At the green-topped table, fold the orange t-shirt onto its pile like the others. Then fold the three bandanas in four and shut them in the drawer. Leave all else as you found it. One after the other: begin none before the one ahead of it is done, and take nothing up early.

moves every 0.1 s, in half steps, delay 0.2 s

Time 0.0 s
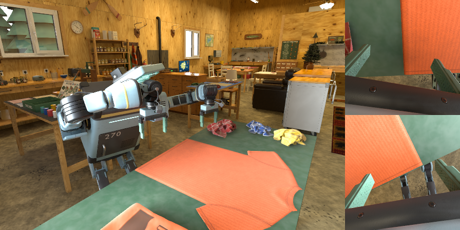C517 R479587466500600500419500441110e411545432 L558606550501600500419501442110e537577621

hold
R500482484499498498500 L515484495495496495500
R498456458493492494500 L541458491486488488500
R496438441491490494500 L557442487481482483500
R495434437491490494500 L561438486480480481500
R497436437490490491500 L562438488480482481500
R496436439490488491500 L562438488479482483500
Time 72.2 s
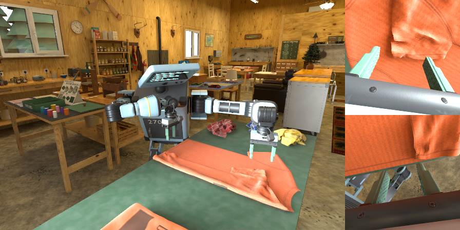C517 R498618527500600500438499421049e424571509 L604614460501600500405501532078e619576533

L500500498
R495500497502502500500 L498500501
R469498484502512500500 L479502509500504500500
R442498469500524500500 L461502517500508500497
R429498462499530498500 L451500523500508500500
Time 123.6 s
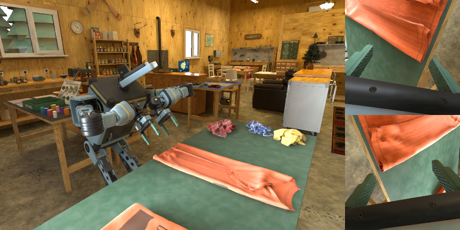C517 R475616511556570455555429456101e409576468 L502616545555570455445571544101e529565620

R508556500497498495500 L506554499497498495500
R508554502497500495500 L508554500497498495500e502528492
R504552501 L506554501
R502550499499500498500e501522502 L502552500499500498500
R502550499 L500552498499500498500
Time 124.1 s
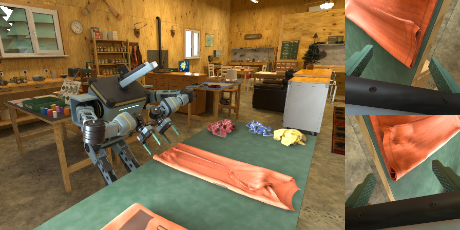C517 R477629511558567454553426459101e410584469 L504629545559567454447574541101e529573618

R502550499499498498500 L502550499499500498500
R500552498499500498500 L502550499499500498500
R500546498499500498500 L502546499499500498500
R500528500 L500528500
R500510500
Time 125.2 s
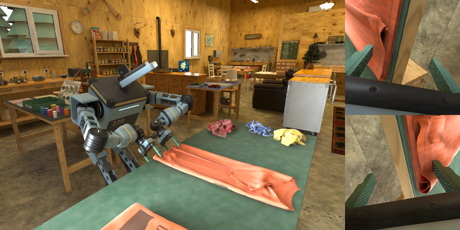C517 R478647510560565453551424460101e409594470 L505647545560565453449576540101e528585615

R500502500
R500502500 L500504500
R500502500
R500502500 L500504500
R500502500
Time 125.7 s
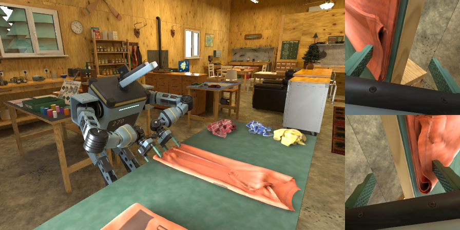C517 R478647510560565453551424460101e409595470 L505648545560565453449576540101e528586615

L500502500
R500502500 L500502500
R500504500 L500504500
L500504500
hold
hold
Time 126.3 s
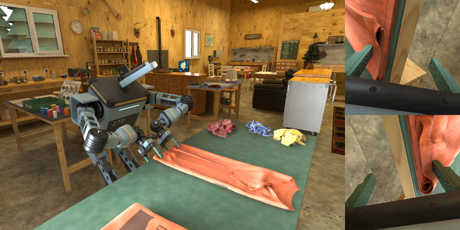C517 R478648510560565453551424460101e409595470 L505649545560565453449576540101e528586615

hold
R500502500 L500502500
hold
L500502500
R500502500
L500502500
R500502500 L500504500
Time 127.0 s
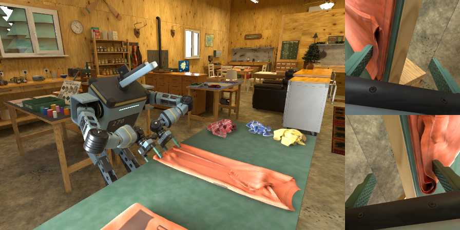C517 R478648510560565453551424460101e409595470 L505649545561564453449577540101e528587615

R500502500
R500502502 L498502501
R495502505 L495502505
R490502508 L490502508
R487502509 L487504509
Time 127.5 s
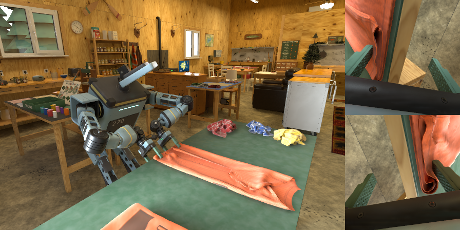C517 R477649511560564453551424460101e409596470 L504649545561564453450577540101e528587615

R487502509 L487504509
R490502508 L487502509
R490502508 L487502511
R487502509 L487504511
R487502509 L489504510
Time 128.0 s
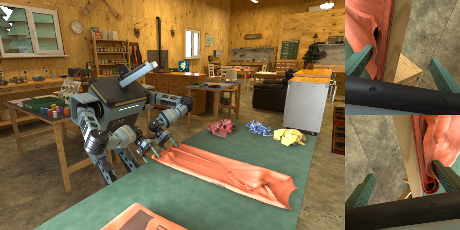C517 R475649513560564453551423461101e410597471 L502649547561564453450577539101e528588615

R487502509 L489502510
R487502509 L487502509
R487502509 L487504509
R490502508 L489504510
L492502506
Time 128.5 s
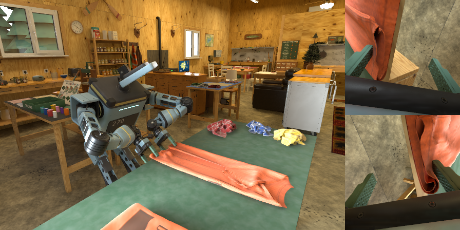C517 R471649515561564453551423461101e410598471 L498649550561564453450577540101e527589614

R498502501
hold
L500504502
hold
hold
hold
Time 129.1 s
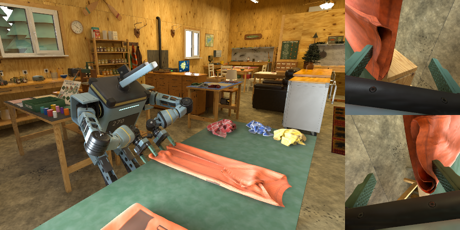C517 R470649516561564453551423461101e410599472 L497649551561564453450577539101e527590613

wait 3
R503490497 L502490500
R505480495500502500489 L504480499501502502489
R510480492 L510480494
R515486489502500500484 L515486489500500502485
R518488484 L518488486
R518488484500500500487 L518488486500500500487
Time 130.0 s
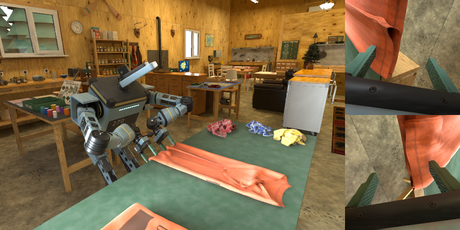C517 R472646515560564453550423460083e410597471 L499646550560565453449576540083e528587615

R520490486 L520490486
R517490488500500500488 L517490488500500500488e501484502
R513490491 L513490491
R508490494500500500487 L508490494500500500487
R503490497 L505490497
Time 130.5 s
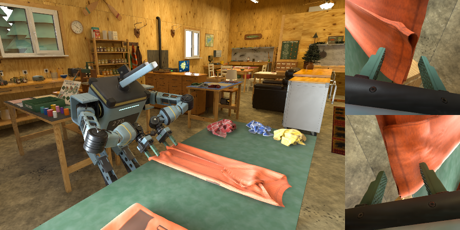C517 R476643512560565453551424460054e409595470 L503643547560565453449576540055e529584617

R500492500498500500490e504486499 L500492500500500500488
R495494503500500500490e504490501 L495494503
R492496506500500500490 L493494504500500500490
R493496504500500500490 L493494504
R495496503500500500490 L495496505500500500490
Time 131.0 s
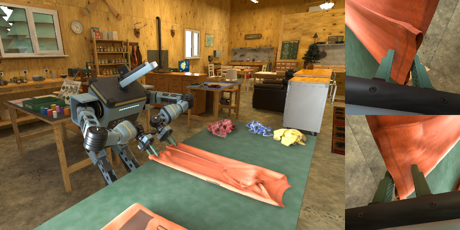C517 R477641511560565453551424460025e409592470 L504641546560565453449576540024e529582617

R497496503500500500490 L495496505
R495496505500500500494 L495498505500500500494
R495498505500500500494 L495500503500500500495
hold
L498504501
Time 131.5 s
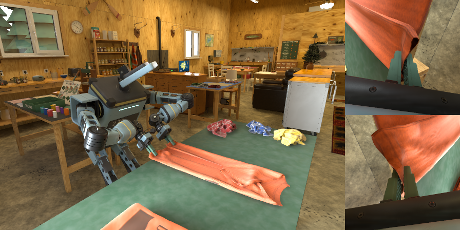C517 R475639512560564453550423460006e410592470 L502639547560564452449576540006e529582617

hold
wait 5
R495478505 L495480505
R490456508501500502500 L490458508
R492446506503500505500 L492448506503498503500
R495448503504500507500 L495448503505500505500e499458504
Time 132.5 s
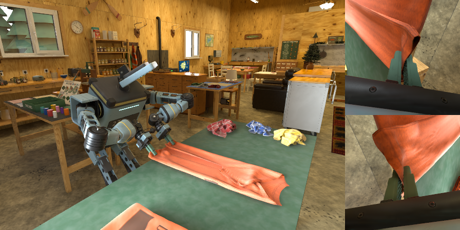C517 R474636513560564453551424460006e410590470 L501636548560565453449576540006e529580617

R498448501504500507500 L498448501506500508500
R498450501504500507500e499462496 L498450501506500508500
R500450502506500508500e497460495 L498450501506500508500
R500448502506500508500 L498448501504500507500
R498450501504500507500 L498450501504500507500
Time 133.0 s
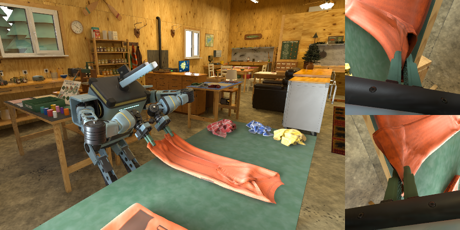C517 R473623514557569455555428457006e410583469 L500623549557569456445572543006e529571619

R498450501506500508500e496454499 L500450502506500508500
R500448500508500510500e490436498 L500446500510500511500
R500444498509500514500e492442500 L500444500511500513500
R502442500513500515500 L500444498511498515500
R500446500513500515500 L502446499513498515490
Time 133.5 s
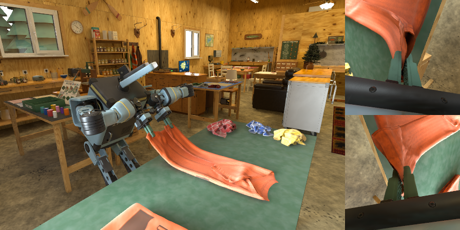C517 R473607514550577461561436453006e408567469 L500607549550577461439563548006e528560623

R500444498511500515500e496460507 L502442499513500515500
R500444498511500515500e491444510 L500442500511500515500
R502442500513500515490e493450511 L500444500511500515500
R500448500511500515500e500468510 L500448500511500515500
R500468500506500510500 L500468498508500510500
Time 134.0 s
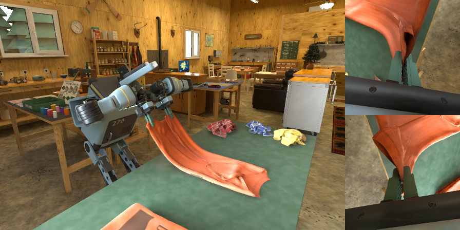C517 R473592514538588470569452446006e406556470 L500592549538588471431548554005e527553624

L500490500
L500500500
R500500500
hold
hold
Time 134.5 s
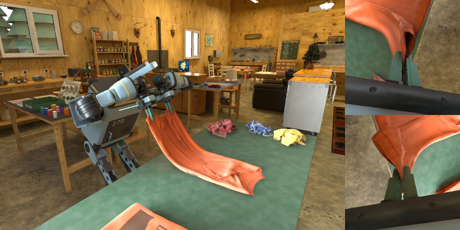C517 R473586514533591474572458444005e407553471 L500586549533591475428542556005e526551624

hold
hold
R500500500502500500500
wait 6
R500484498506500508500e495480505 L500484500506500508500
R500468498511500515500e497462514 L500468500511500515500
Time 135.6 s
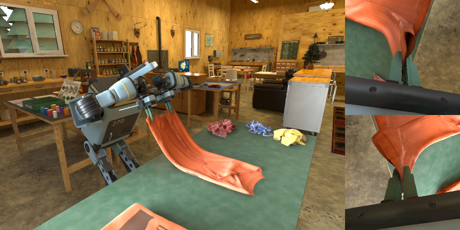C517 R473586514533591475572459444005e407554471 L500586549533591474428542556005e526551624

R500460500514500518500e501470513 L500460500514500518500
R500462500514500518500e511480515 L500460500514502518500
R502462499514500518500e511482515 L500462500514500518500e487472493
R500464498512500517500e508476516 L500464500512500517500e484464498
R500476500508500510500e503482511 L498476500e489474502
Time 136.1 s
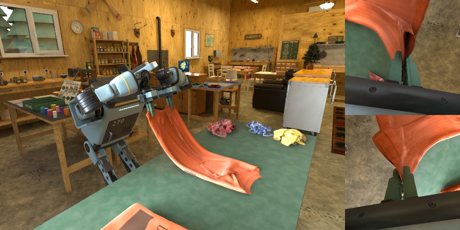C517 R473578514521596484576473441005e407548474 L500578549521596483424527560005e525548622

L498492500501500502500
L500500500
hold
hold
hold
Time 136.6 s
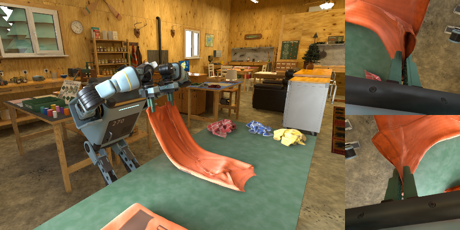C517 R473573514514598490578483439005e408544476 L500573549514598489423518561005e522543621

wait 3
B498500500
B489500500
B476500500
B462500501
B451500502
B444500502
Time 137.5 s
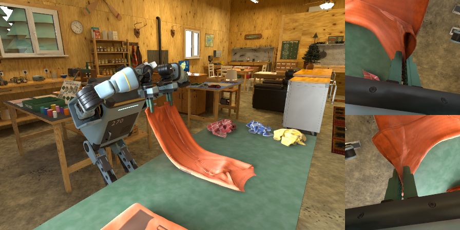C517 R470574516514599490578483439005e404544479 L497574551514598489422517561005e518543624

B441500502
B441499502
B445499502
R498500500 B453500501
B463500501
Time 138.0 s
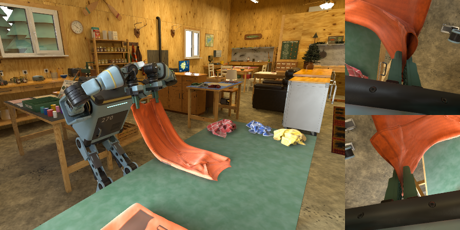C517 R447573536514598490578483440005e381544497 L473573571514598489422518560005e495543644

L507502498501500502500 B476500501
B490500500
hold
R505504495501500502500
hold
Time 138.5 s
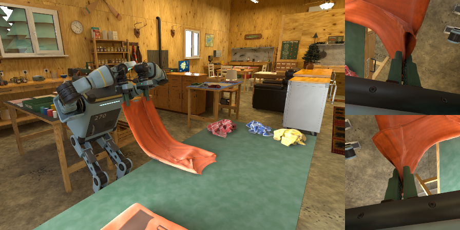C517 R432573548515598490578482440005e368544508 L459573583514598489422518560005e481543655

R497498503
hold
hold
hold
hold
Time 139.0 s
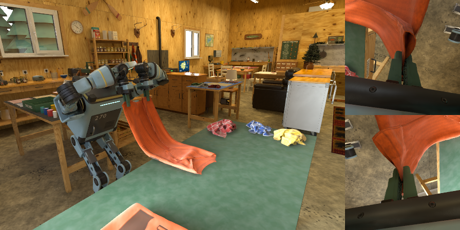C517 R433573547514599490578483440005e368544508 L460573582514598489422517560005e481543655

hold
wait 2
B502500500
B509500500
B519500500
B530500500
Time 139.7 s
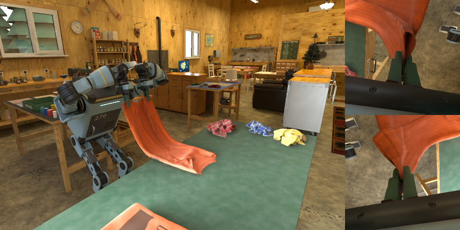C517 R433573547514599490578483440005e368544508 L460573582514598489422517560005e481543655

B540500500
B548500500
B555500501
B561500501
B564500500
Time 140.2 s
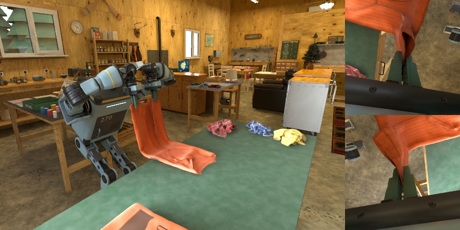C517 R452573532514599490578483440005e387544493 L479573567514598489422517560005e500543640

B565500500
B565500500
B563501500
B558501500
B552500501
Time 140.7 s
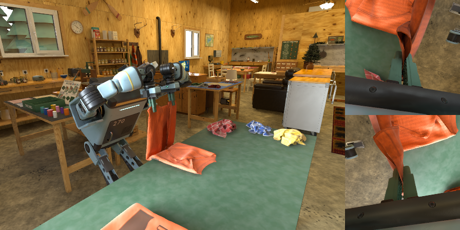C517 R480573510514599490578483440005e416544471 L507573545514599489422517560005e528543618

B545500501
B536500500
B526500500
B515500500
hold
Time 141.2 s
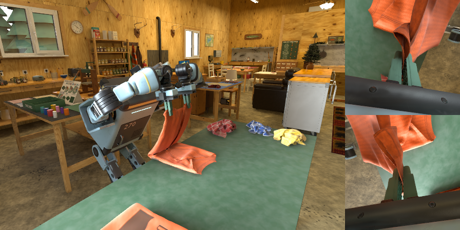C517 R498574497513599490579483440005e432544459 L525574532513599490422517560005e544543606

hold
hold
hold
hold
hold
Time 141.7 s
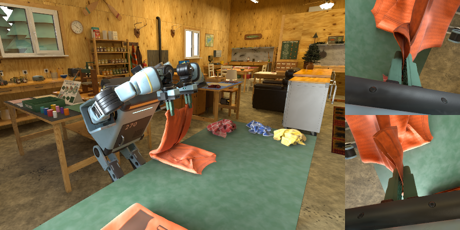C517 R499573496514599490578483440005e435544457 L526573531514598489422517560005e547543604

hold
hold
hold
hold
hold
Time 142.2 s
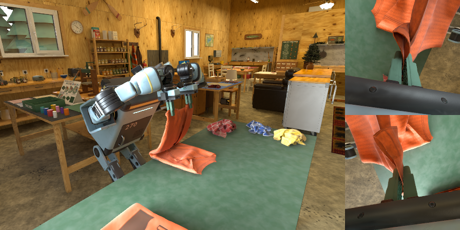C517 R500573496514599490578483440005e435544457 L526573531514598489422517560005e547543604

hold
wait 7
R510514492504500507500 L511514490504500507500
R521530482509500513500 L521530480509500513500
R526538477511502515500e514516501 L528538478511500515500
R526536477511502515500e511502507 L526534477511502515500
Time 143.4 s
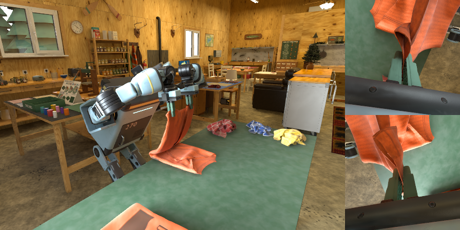C517 R502576494509599493579489440005e437547457 L528576529509599493421512560005e548546601

R523530481511500513500e517506508 L524532479511502513500e497510477
R523532481509500513500 L524532479511500513500e493500478
R524534479509502514500 L524532477511500515500e494508474
R524536479511502515500 L526536477511500515500e497522470
R523538481509500513500 L525540481508500510500e499524471
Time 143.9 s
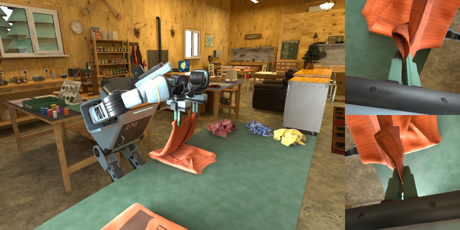C517 R508585489497600502579504439005e441549458 L535585523497600502421496561005e547549596

R523544483506500508500 L523542483506500508500
R522544485504500507500 L521544482506500508500
R523544483504500507500 L523546483504500507500
R523546483504500507500 L523546483505500505500
R523546483506500508500 L523544483505500505500
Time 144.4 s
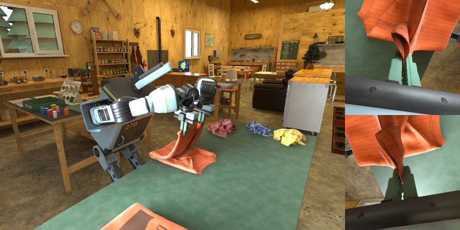C517 R514596484487599510578516439005e447556460 L541596518487599510422484561005e547555589

R523544483506500508500 L521544482506500508500
R521546482505500505500 L521546482506500508500
R517548488505500505500 L518548486504500507500
R514550491504500507500e521524517 L515548489505500505500e494520480
R513550491504500507500e520522519 L513550491505500505500
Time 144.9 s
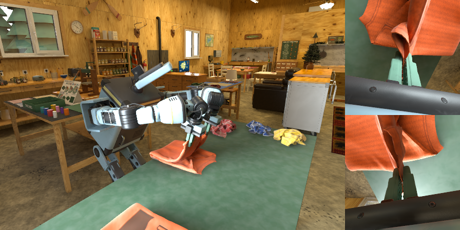C517 R520609479481597515576524440005e454564464 L547609513481597515424475560005e545564581

R513548491505500505500 L513550491504500507500e488530474
R513548491505500505500 L513550491504500507500
R513556491504500507500 L510558492505500505500
R513548489505500505500 L513546489505500505500
R510548492505500505500 L511546490505500505500
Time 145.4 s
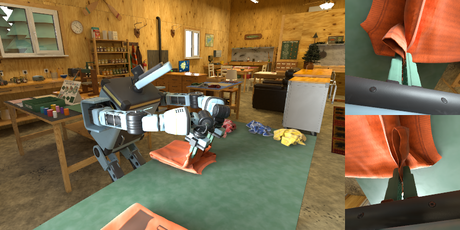C517 R524623476475595520575532442005e460573469 L551623511475595520425468558005e542572574

R507530496 L508530494
R502510499500500502500 L502510499
hold
hold
hold
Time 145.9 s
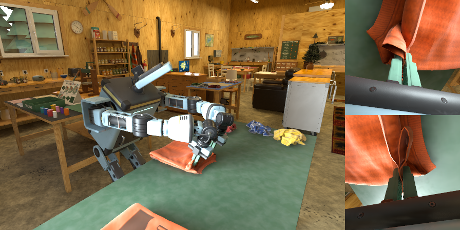C517 R526631474472593522574535442005e465578475 L553631509472594522426465557005e537577567

hold
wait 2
R507506496499500496500 L507506496499500498500
R515512489494500490523 L515512489494500492523
R520510486491500487500 L518512486490502489500
R520504486491500487500 L520506484491502487500
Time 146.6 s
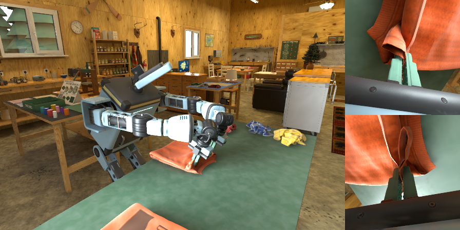C517 R527632474474594521574533442005e465578475 L554631508474594521425467558006e537578567

R515502489492500490500 L517502488490500489500
R510502492494500492500 L510502492492498492500
R508502492494500492500e493492488 L510502494494500492500
R510502492494500490500e493490488 L510502492494500492500e507492504
R515504487493500488500 L517502488492500490500
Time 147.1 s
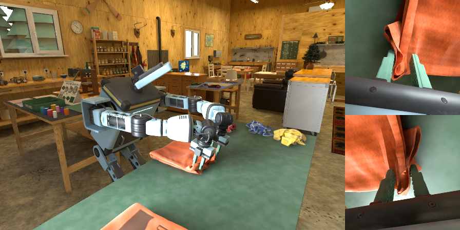C517 R531633471483598514577522440028e464578473 L558633505482598513423478560028e539577570

R525504481489500487500 L523502481489500485500
R528506478489500485500 L527506480489500485500
R528504478487500485500 L530504478487500485500
R528504478487500485500 L528504478488500483500
R527500480490500483500 L526500479487500485500
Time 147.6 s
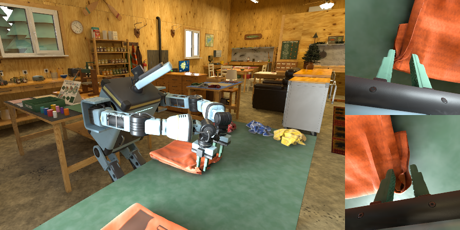C517 R536634467494600505579508439028e463577472 L563634501493600505422492562028e539576571

R520484484489500485500 L520486484489500487500
R513468491489500487500 L513468491491500487500
R510460494491500487500 L508460494491500486500
R505460495491500487507e482472481 L507462498491500487507
R492464506e478472478 L493464504494500492500
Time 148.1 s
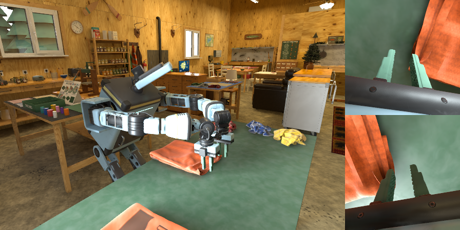C517 R542631462508600494579490439028e461574470 L569631496507600494422509562028e541574573

R478468515499500498506e475472475 L479466518499500498513e513468530
R472468522 L472468522
R470466522500500500506 L472466522500500500519
R470470522 L470472524
R472468522500500500507 L472468522500500502507
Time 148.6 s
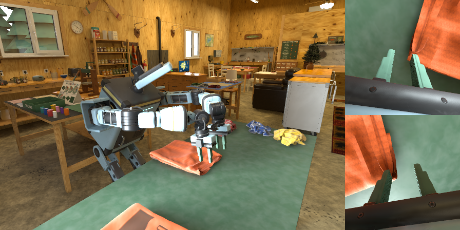C517 R539621464514598490578483440041e455567464 L566621499514598489423517561036e545566580

R472468522 L470468522
R470470522502500500506 L472468522500500500506
R472468522 L472468522
R473470520 L473472520
R483482512500500502500 L483482512
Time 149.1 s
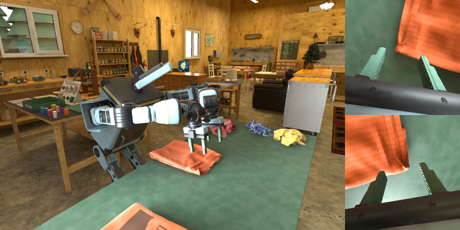C517 R531612471514598490578482440060e448562459 L558612505513598489423517561060e548561588

R495494503
hold
hold
hold
hold
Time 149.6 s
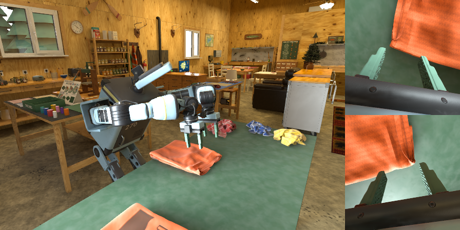C517 R527608473513599490578483439060e446560458 L554608508513598489423517561060e549559591

R493500496498512501503 L483500512497488505503e505494515
R488502491495524503506 L463502526493476513506e511494531
R484500488493528502500 L458500531492474515500
R484500490493528502503e499484504 L458498531492474515503
R484500488493528504500 L458500529490474514500
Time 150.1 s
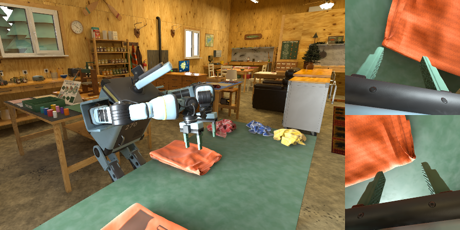C517 R525608472511598486570483431066e446559458 L549608512509599487415514551066e550558594

R484500488493528504503 L458500529490474514503
R484500488493528504500 L458500529492474515500
R484500488493528504503 L458500529492474515503
R484500490493526502500 L458500529490474514500e507498541
R484500490493526502500 L457500525490474514500
